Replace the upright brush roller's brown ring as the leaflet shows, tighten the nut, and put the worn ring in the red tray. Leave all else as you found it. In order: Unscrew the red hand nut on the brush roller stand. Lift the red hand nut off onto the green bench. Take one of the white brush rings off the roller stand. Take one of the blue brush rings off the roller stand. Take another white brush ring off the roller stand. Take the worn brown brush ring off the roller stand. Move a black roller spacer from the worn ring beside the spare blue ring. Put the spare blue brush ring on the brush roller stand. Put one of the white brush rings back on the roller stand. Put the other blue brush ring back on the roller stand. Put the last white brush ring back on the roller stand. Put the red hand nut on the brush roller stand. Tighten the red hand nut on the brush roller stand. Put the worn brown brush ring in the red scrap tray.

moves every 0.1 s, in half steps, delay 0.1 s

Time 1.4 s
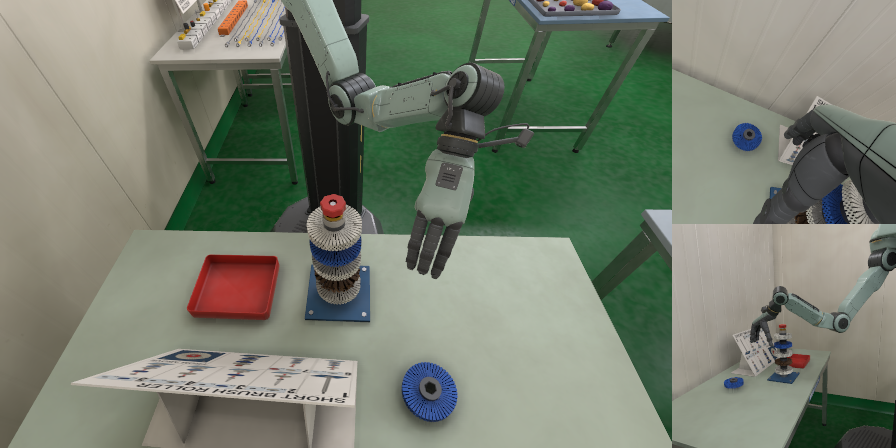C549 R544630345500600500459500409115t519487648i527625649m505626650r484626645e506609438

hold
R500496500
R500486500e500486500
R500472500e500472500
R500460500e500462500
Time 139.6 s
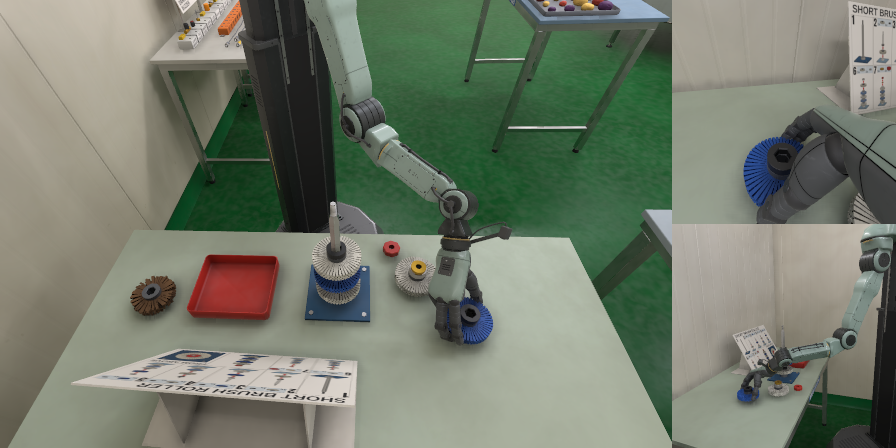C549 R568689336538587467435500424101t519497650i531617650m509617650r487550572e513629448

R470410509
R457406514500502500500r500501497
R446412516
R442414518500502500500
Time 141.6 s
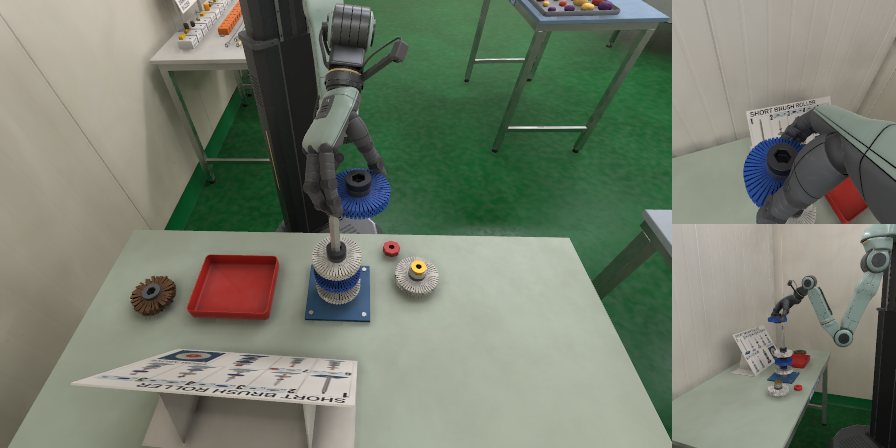C549 R502605356535587464428500431101t518496650i531616650m509617650r486552567e495630444

R450512515499502501500
R476510507
R494504503
hold
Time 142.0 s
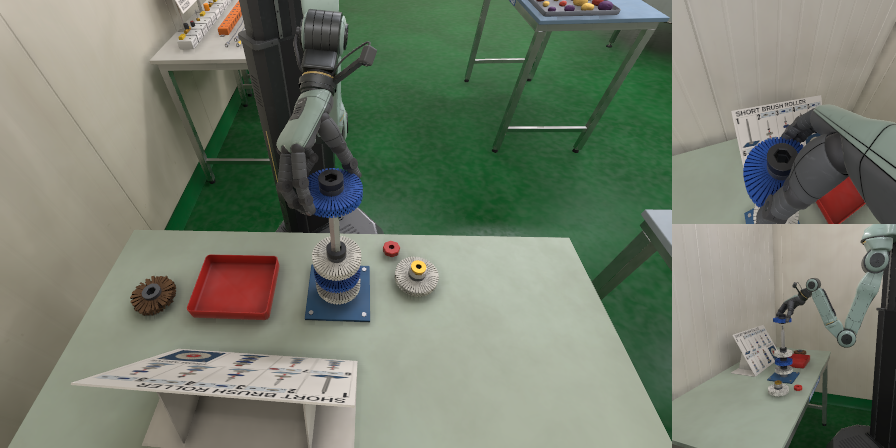C549 R493607359535586464428500431101t518496650i531616650m509617650r486552567e490632450

Rt503538502
R500500500
R500514500500504500500
R500530500500508500500
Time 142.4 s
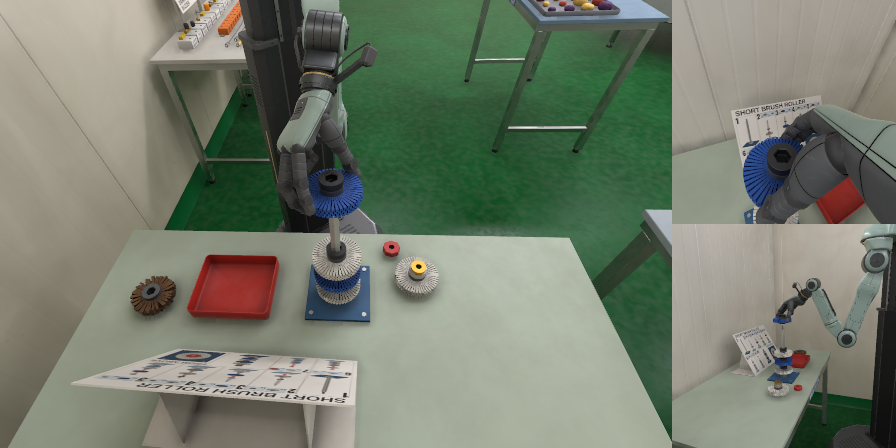C549 R493607359534587463427500432101t519496650i531616650m509616650r486552567e490632450

R501542501500506500500
R501548501
R500550500500502500500
R499550501
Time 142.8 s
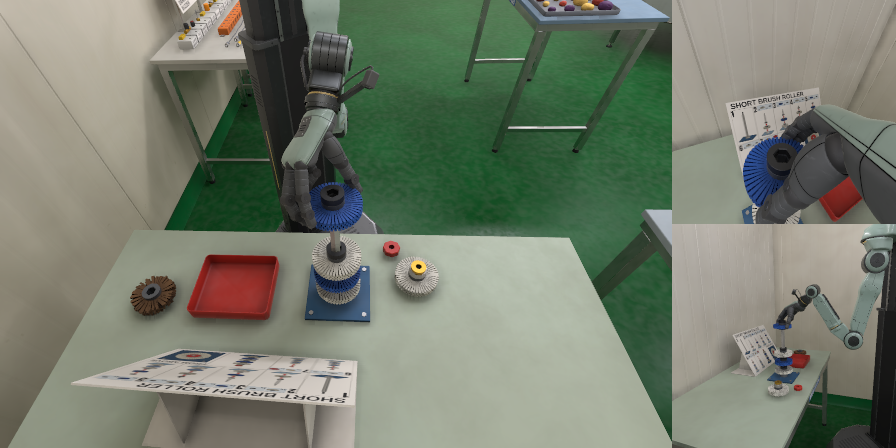C549 R493617359533587462425500434101t519496650i531616650m509616650r486552567e490635458

R499550501
R500552500
R500556500
R500558500
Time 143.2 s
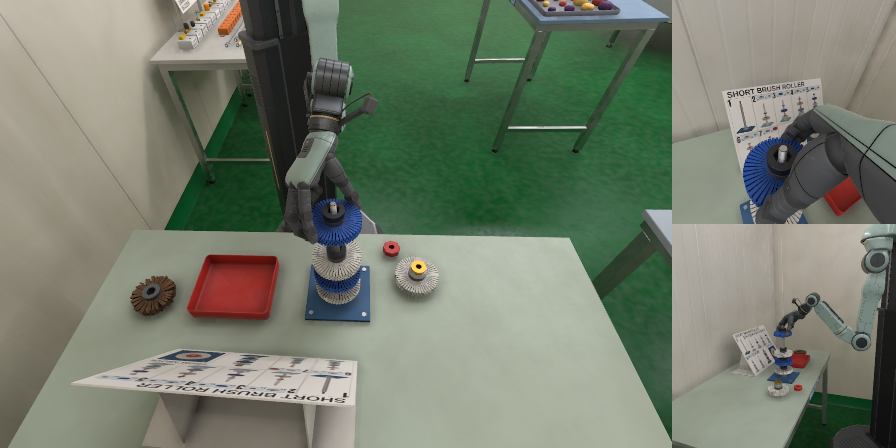C549 R493629359533587463424500434101t519496650i531616650m508616650r486552567e489636468

R500558500
R500556500t501528503i499484502m499484500
R500546500t500509502i500495501m500495501
R500530500t500499500i500501500m500501500
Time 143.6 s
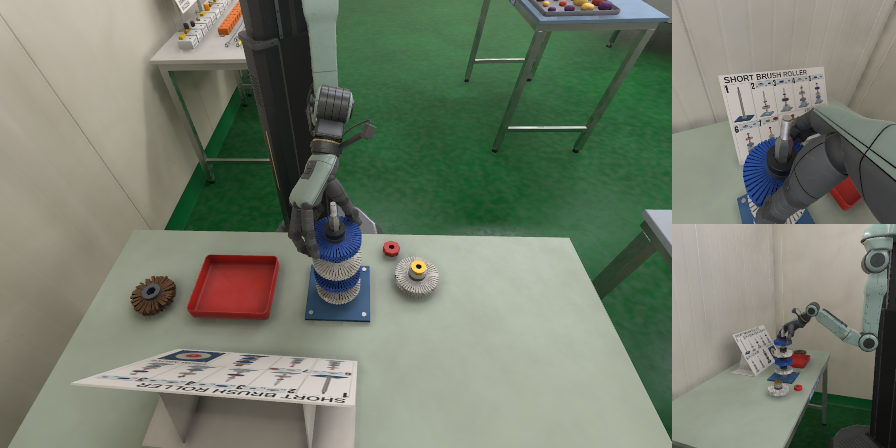C549 R493642359533587463425500434102t519495650i530616650m508616650r486552567e488637477

R500514500
Ri500501500m500501500
Rt500501500
Rt500499500i500502500m500503500
Rt500497499i500503500m500507500r500498504
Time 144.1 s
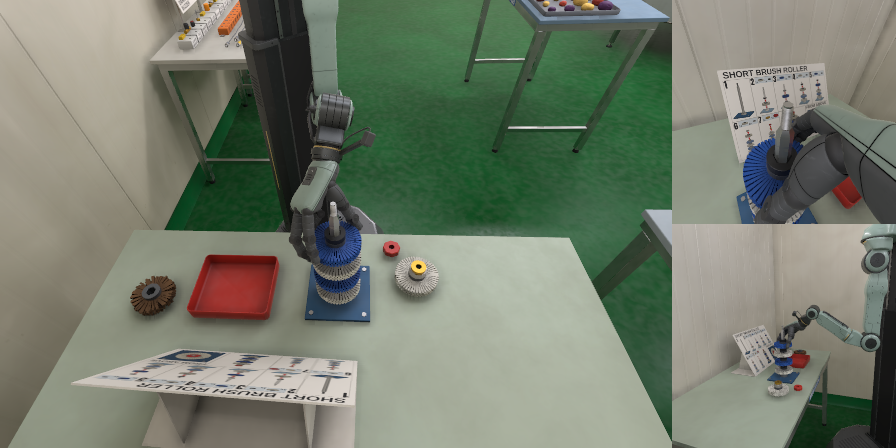C549 R493644359533587462424500435107t519492649i531619650m508619650r486552567e488637479

Rt500496499i500504500m500507500r500497507
Rt500496499i500505499r500498509
Ri500503499r500499507
Rr500499505
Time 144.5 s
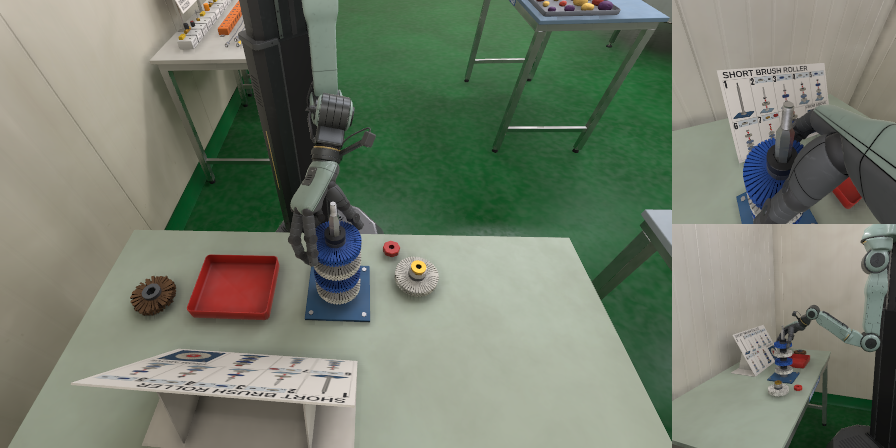C549 R493644359533587462424500435115t519488648i531625649m508626650r487549575e488637479

hold
R499496501r500500502
R491478508
R487454515
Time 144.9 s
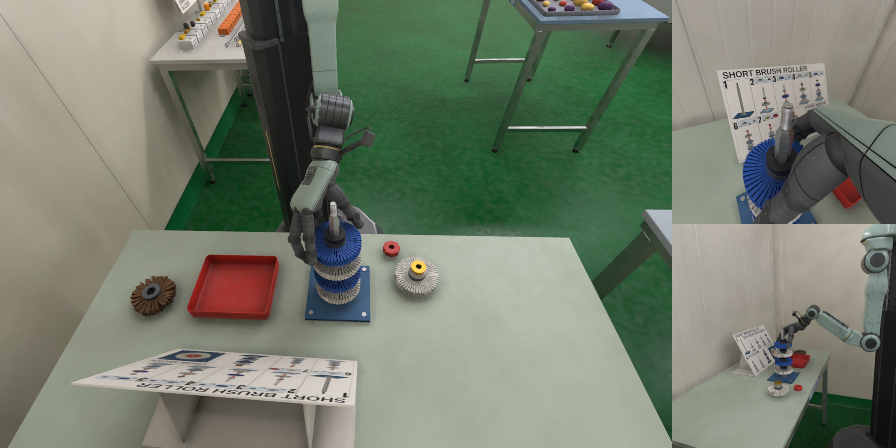C549 R493644360533587462424500435115t519487647i531625649m508626650r487548579e488637479

R487426515
R491406511
R497396506
R507396499
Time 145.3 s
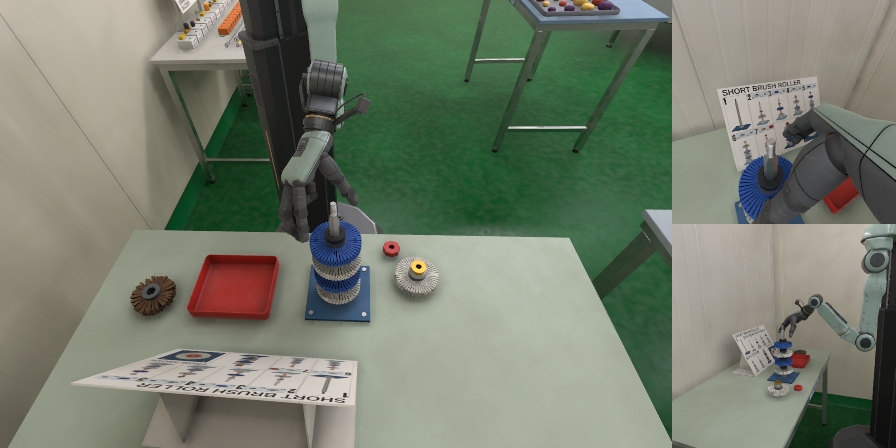C549 R491626363533586462424500435115t519487647i531625649m508626650r487548580e489637473

R531408495
R555424494501496499500
R582446493
R598466491501496501500
